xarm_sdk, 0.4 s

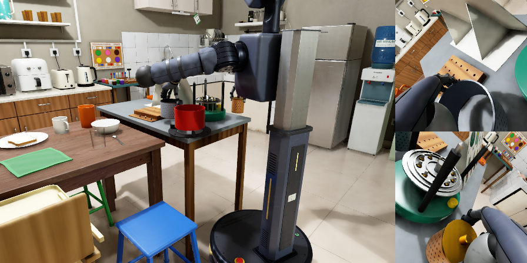R 442 -150 919, 0 0 -100, 95 31 0, 70, tips 15 5 125, 24 90 125, 7 89 125, -10 41 57, -22 42 52. L 551 247 925, 0 1 -100, -100 -4 0, 96, tips 15 24 117, 21 -119 117, 4 -120 118, -13 -116 117, -28 -109 99. Base. Camera -848 843 1248, 83 -45 -32, -48 -88 0
right.set_servo_cartesian([442.3, -150.4, 918.8, -179.9, -0.1, 108.2])
right.set_gripper_position(619)
right.move_thumb(14.8, 4.7, 124.5)
right.move_index(23.7, 90.2, 125.2)
right.move_middle(6.6, 89.1, 125.2)
right.move_ring(-9.7, 41.3, 56.8)
right.move_little(-21.9, 41.6, 51.7)
left.set_servo_cartesian([551.5, 247.3, 924.7, -179.7, 0.3, -87.7])
left.set_gripper_position(850)
left.move_thumb(15.2, 24.1, 116.7)
left.move_index(21.3, -119.1, 116.5)
left.move_middle(3.9, -119.7, 118.1)
left.move_ring(-12.7, -116.1, 116.9)
left.move_little(-28.1, -108.8, 99.3)
base.move(0.0, 0.0, 0.0)

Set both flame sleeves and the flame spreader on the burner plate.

right.set_servo_cartesian([466.8, -141.1, 952.7, -179.9, -0.1, 108.2])
right.set_gripper_position(486)
right.move_thumb(15.2, 22.7, 123.6)
right.move_index(22.9, 82.8, 125.5)
right.move_middle(6.6, 79.4, 124.2)
right.move_ring(-10.7, 42.3, 55.8)
right.move_little(-21.6, 41.7, 51.2)
left.set_servo_cartesian([551.3, 247.1, 925.0, -179.7, 0.3, -87.7])
left.move_thumb(11.4, 17.1, 118.7)
left.move_index(20.9, -107.1, 121.5)
left.move_middle(4.5, -110.6, 120.9)
left.move_ring(-11.8, -109.9, 118.9)
left.move_little(-28.1, -108.8, 99.5)
